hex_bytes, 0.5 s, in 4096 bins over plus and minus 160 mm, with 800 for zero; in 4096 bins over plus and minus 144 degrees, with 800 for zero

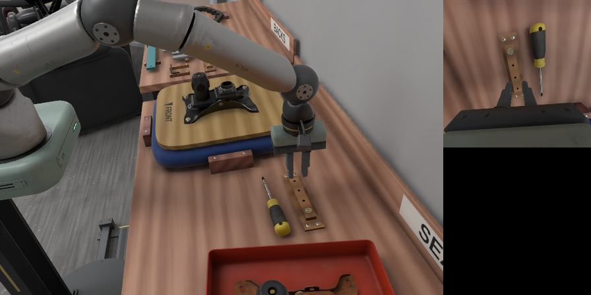R 116 546 642, 0 100 0, -100 0 -4, 22. Base. Camera 624, -7 58 81, 99 11 0

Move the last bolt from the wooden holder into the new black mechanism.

AF977F9BD7FB80484CCD1800800800
